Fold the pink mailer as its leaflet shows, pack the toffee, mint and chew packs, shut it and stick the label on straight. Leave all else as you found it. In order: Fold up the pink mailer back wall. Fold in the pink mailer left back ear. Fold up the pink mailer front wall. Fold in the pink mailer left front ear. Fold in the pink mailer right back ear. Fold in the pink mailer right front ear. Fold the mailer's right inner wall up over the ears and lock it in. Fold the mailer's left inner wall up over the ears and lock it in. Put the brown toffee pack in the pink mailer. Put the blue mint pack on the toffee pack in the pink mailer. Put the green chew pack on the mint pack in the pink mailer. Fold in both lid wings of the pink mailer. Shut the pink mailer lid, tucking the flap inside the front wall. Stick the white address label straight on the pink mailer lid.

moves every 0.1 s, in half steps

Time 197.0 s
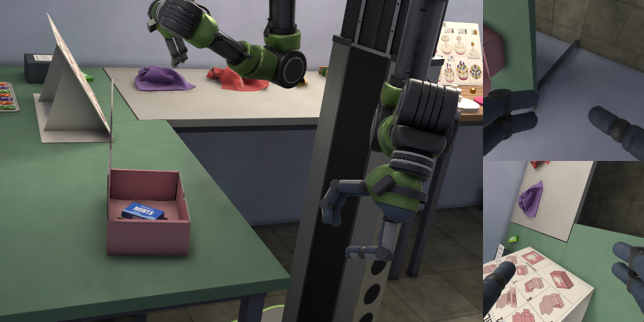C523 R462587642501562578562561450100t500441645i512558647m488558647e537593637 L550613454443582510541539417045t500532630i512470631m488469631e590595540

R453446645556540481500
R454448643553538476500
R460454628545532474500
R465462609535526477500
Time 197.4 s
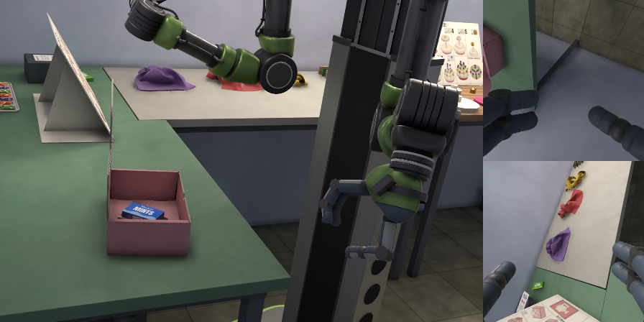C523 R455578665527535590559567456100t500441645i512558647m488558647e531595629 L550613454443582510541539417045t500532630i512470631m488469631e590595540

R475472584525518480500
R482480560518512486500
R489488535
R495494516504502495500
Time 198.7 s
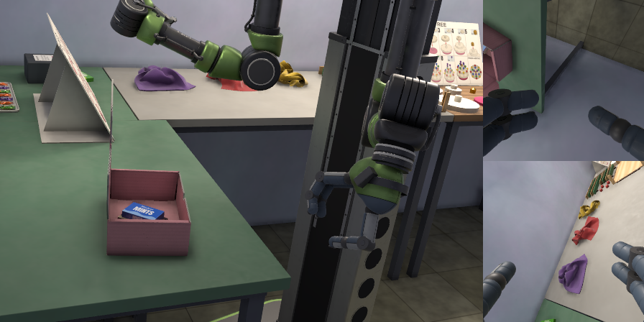C523 R451573689540521589561567457100t500441645i512558647m488558647e523595638 L543613464444582512539539417045t500532630i512470631m488469631e586595550

B481451481
B479445478
B478441476
B477439475
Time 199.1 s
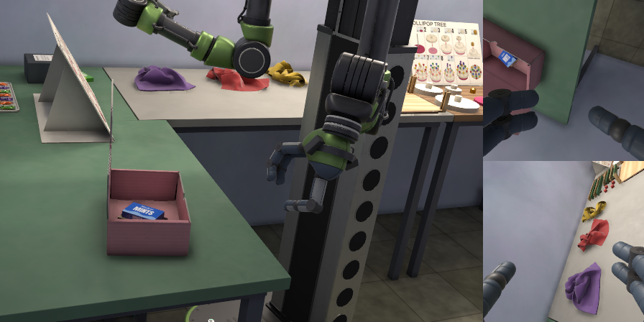C523 R451573722546521586558566453100t500441645i512558647m488558647e519595665 L527613491445582515533539414045t500532630i512470631m488469631e576595573

B476438475
B476439476
B478442477
B480446478
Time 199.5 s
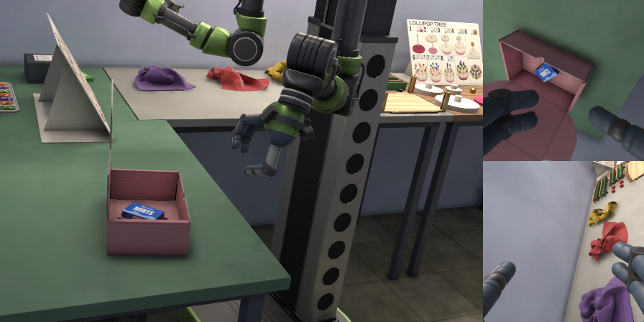C523 R452573759552521583554566448100t500441645i512558647m488558647e516595697 L512613522446582519527538412045t500532630i512470631m488469631e566595600

B482452481
B484459484
B488467487
R504496495 B491477490
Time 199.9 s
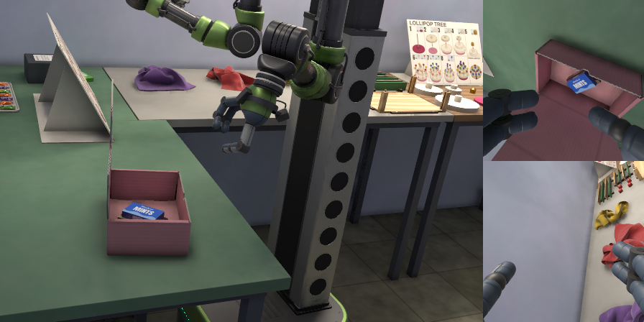C523 R455574784557521580552566446100t500441645i512558647m488558647e515595718 L502612545447582522522538410045t500532630i512470631m488469631e561595619

B495487494
hold
hold
hold
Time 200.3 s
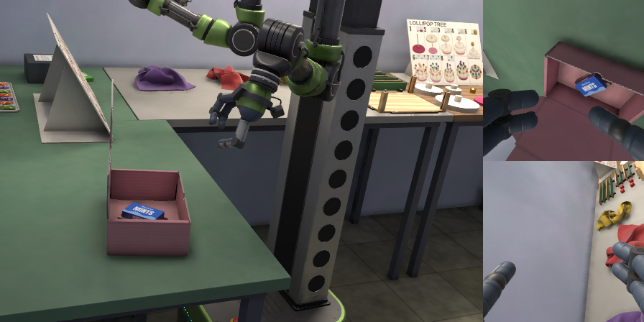C523 R456573788557521579551566445100t500441645i512558647m488558647e516595722 L501613548447582523521539410045t500532630i512470631m488469631e560595623

hold
hold
hold
hold
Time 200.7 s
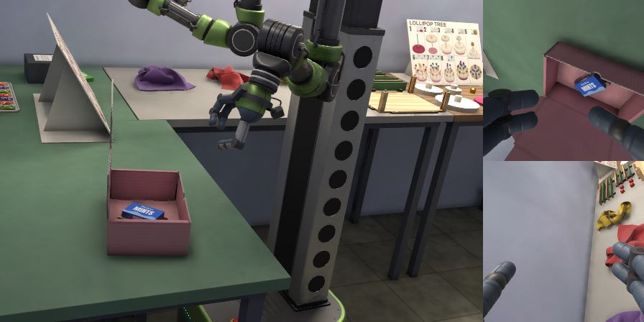C523 R456573788557521579551566445100t500441645i512558647m488558647e516595722 L501613548447582523521539410045t500532630i512470631m488469631e560595623

hold
hold
R500518487496498502500t500493500i500507500m500507500
R495542473491496505500t500485500i500514500m500513500
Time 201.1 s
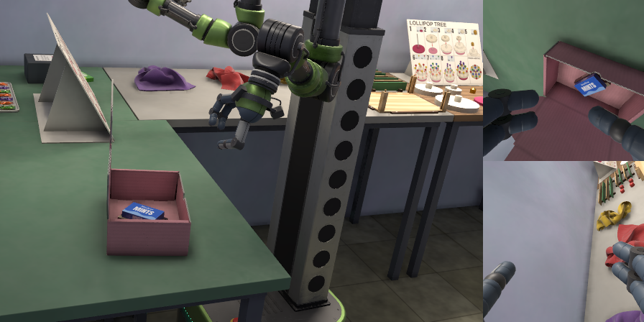C523 R456574787557521579551566445103t500439645i512559647m488559647e516595722 L501613548447582523521539410045t500532630i512470631m488469631e560595623

R489572454478492510500t500488501i500511501m500510501
R485594438463486515500i500509500m500509500
R480610429451482519500t500496500
R474614430448482521500
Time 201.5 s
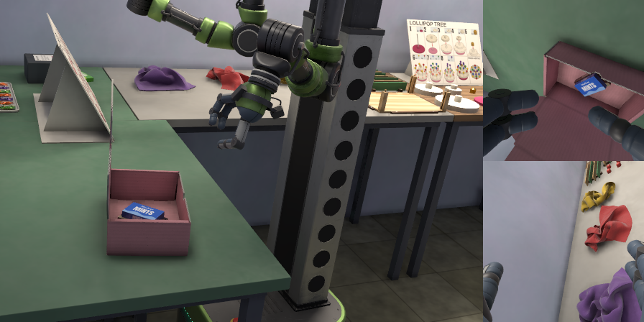C523 R453588778549539578551560438126t500427646i512573647m488573647e519595722 L501613548447582523521539410045t500532630i512470631m488469631e560595623

R454610448445482520500
R430602472445480520500
R406586503444480523500
R390572527444480523500
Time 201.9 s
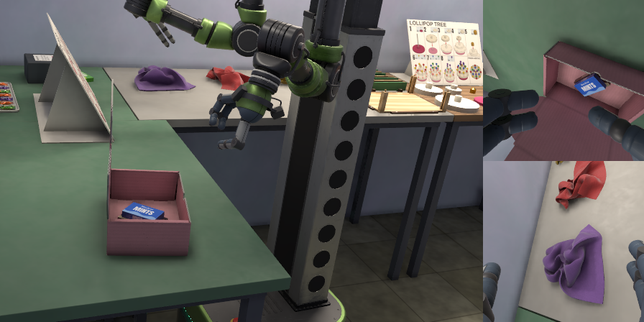C523 R442607772535566567552545428126t500424646i512574647m488574647e516595723 L501613548447582523521539410045t500532630i512470631m488469631e560595623

R379560542444480523500
R375554551445478525500
R374550554445478525500
R375550555445478525500
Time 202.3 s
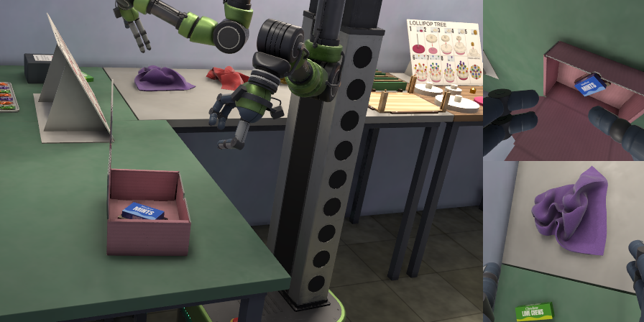C523 R421617778520587545556528422126t500424646i512574647m488574647e503594724 L501613548447582523521539410045t500532630i512470631m488469631e560595623

R374550556445480525500
R374550556445480525500
R375552558448480526500
R378550556450480525500
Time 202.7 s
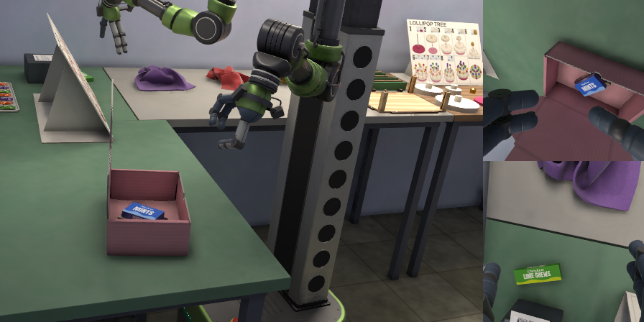C523 R400627786504598517563510423126t500424646i512574647m488574647e487591733 L501613548447582523521539410045t500532630i512470631m488469631e560595623

R393544550455482522500
R410536544465486519500
R434526533477490512500
R455516522
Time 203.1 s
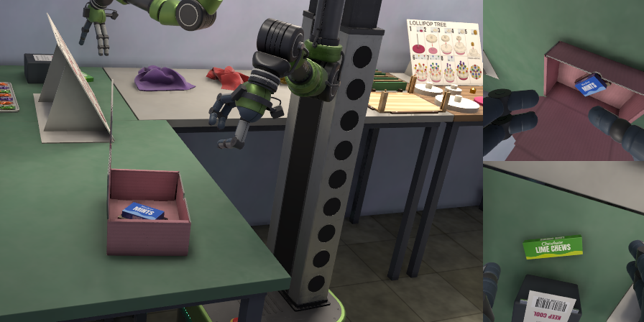C523 R383634793494600494569500427126t500424646i512574647m488574647e475584743 L501613548447582523521539410045t500532630i512470631m488469631e560595623

R474508511
hold
hold
hold
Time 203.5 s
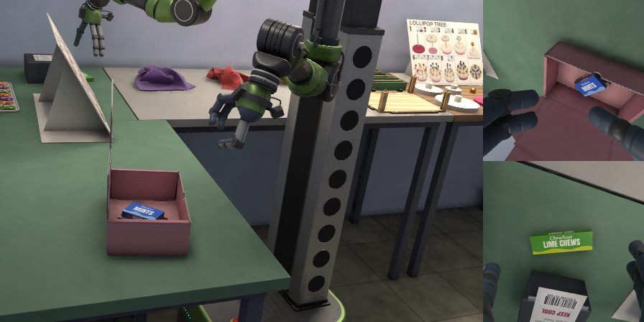C523 R379635795493599493570500428126t500424646i512574647m488574647e472582745 L501613548447582523521539410045t500532630i512470631m488469631e560595623

hold
hold
R495526496
R487556489
R481584485500502500500
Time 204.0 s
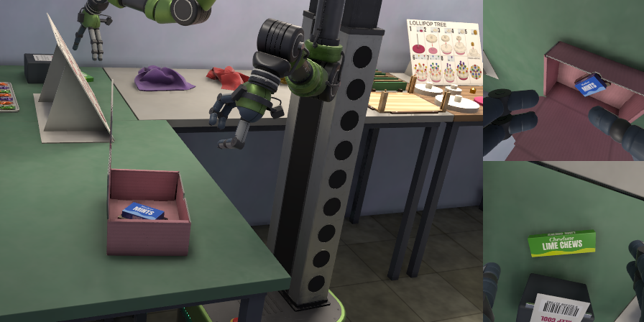C523 R378641794493599493570500428126t500424646i512574647m488574647e471582745 L501613548447582523521539410045t500532630i512470631m488469631e560595623

R480594484
R486588487
R494570492
R500542496
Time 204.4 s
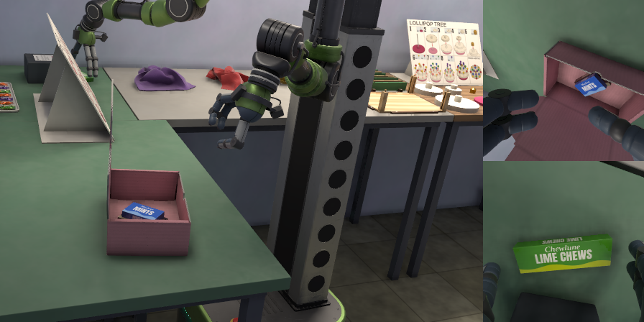C523 R375654792493599493569499428126t500424646i512574647m488574647e467580746 L501613548447582523521539410045t500532630i512470631m488469631e560595623

R502520499
hold
hold
hold
R502504499t500505500i500496500m500496500
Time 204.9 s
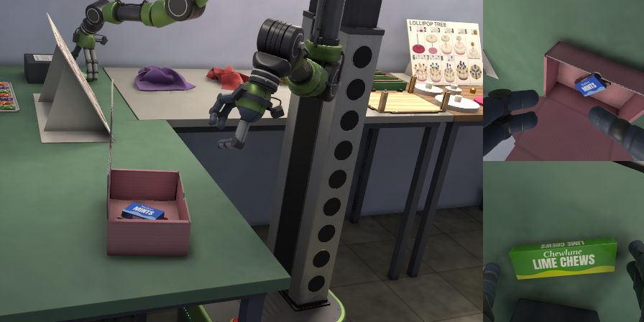C523 R375657792493599493569500428126t500424646i512574647m488574647e466579746 L501613548447582523521539410045t500532630i512470631m488469631e560595623

R502508499i500495500m500495500
R502510499t500504500
R502508499t500504499i500497499m500496499
Rt500504500i500497500m500496500
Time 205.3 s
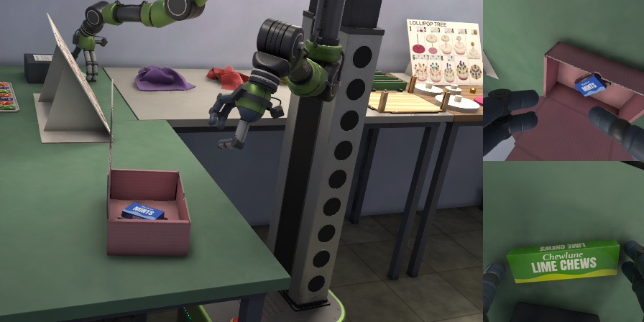C523 R375658792493599493569500428121t500430646i512568647m488568647e466579746 L501613548447582523521539410045t500532630i512470631m488469631e560595623

R502502499t500504500i500496500m500496500
Rt500505500i500496500m500495500
Ri500496500
Rt500504500i500496500m500496500
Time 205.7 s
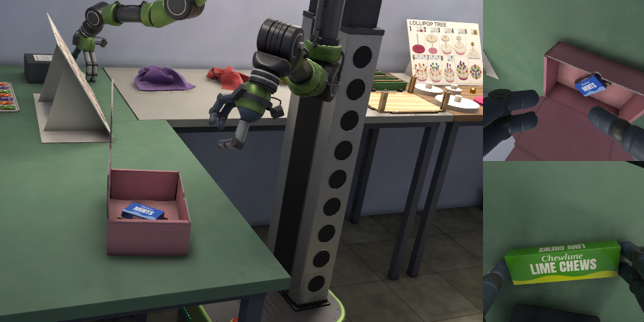C523 R375659792493599493569500428108t500437646i512562647m488562647e466578746 L501613548447582523521539410045t500532630i512470631m488469631e560595623

Rt500499500i500496500m500501500
Rt500499500i500496500
Rt500504501i500499500m500497501
Rt500512502i500496501m500492501
Rt500517502i500492502m500488502
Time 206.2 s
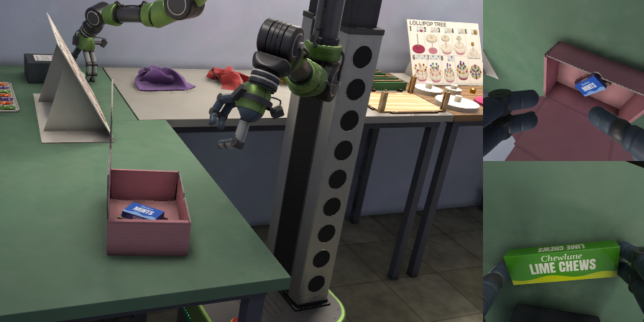C523 R375659792493599493569500428107t500437646i512561647m488561647e466578746 L501613548447582523521539410045t500532630i512470631m488469631e560595623

Ri500490502
Ri500488501m500488501
Rm500487501
hold
R504496498i500489502
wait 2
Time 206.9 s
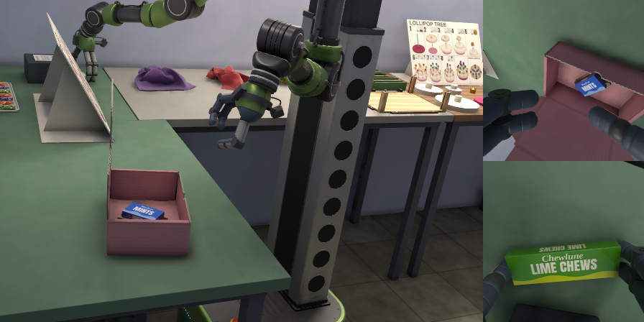C523 R375659792493599493569500428105t500439646i512561647m488561647e466579746 L501613548447582523521539410045t500532630i512470631m488469631e560595623

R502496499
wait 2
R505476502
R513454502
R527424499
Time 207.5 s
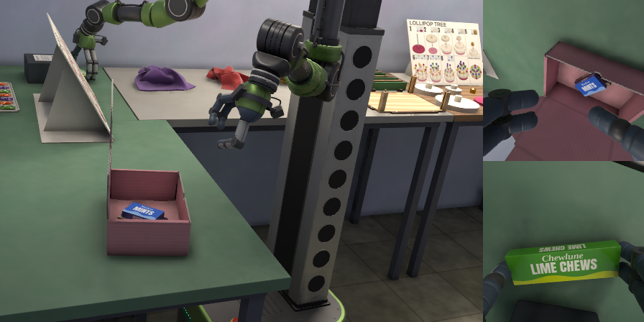C523 R376656792493599493569500428105t500439646i512561647m488561647e467580746 L501613548447582523521539410045t500532630i512470631m488469631e560595623

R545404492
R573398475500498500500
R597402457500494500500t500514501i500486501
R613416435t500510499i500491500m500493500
